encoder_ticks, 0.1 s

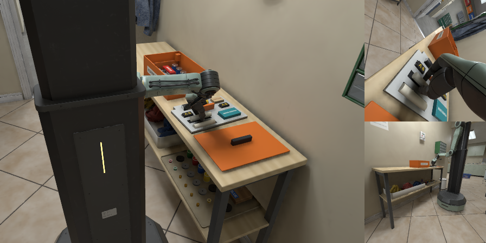R joints 106 5 89 42 -90 -117, 90 -455 832, 3 -36 -93, 100 8 0, 6, tips 20 39 149, 21 74 150, 8 54 76, -13 51 68. Torso joints 755. Base. Camera -793 79 1471, 74 -38 -55, -42 -91 6
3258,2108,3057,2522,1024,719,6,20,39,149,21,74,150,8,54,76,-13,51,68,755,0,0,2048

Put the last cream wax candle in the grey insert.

3266,2083,3079,2539,1053,689,0,20,53,144,23,60,146,8,53,76,-13,51,68,755,0,0,2048
